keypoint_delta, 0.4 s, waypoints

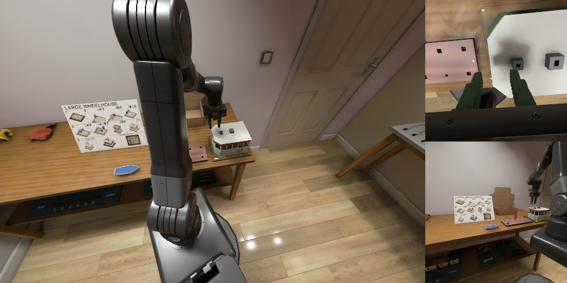R 10 522 562, 1 100 0, 98 -1 19, 37. Base. Camera 716, 0 76 65, 100 0 0

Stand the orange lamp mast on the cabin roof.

R362513477514499503486500497 B500500500
